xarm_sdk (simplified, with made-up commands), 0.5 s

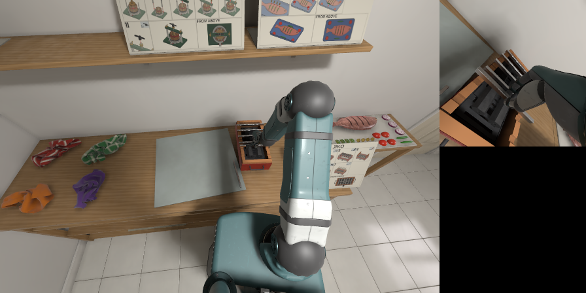R 592 37 173, 1 -9 -100, 98 17 0, 4, tips 15 37 124, 21 56 126, 4 57 126. Base. Head 7 55. Camera 12 181 953, 57 7 -82, 12 -99 0
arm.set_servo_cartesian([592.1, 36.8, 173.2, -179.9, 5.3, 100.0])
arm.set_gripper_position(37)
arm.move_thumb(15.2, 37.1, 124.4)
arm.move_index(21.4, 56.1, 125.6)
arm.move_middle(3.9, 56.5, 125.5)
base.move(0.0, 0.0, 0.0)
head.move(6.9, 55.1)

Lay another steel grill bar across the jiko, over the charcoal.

arm.set_servo_cartesian([591.7, 32.3, 155.9, -178.4, 6.0, 100.7])
arm.set_gripper_position(0)
arm.move_thumb(16.2, 49.8, 120.3)
arm.move_index(20.6, 46.7, 121.9)
arm.move_middle(4.4, 52.0, 123.6)
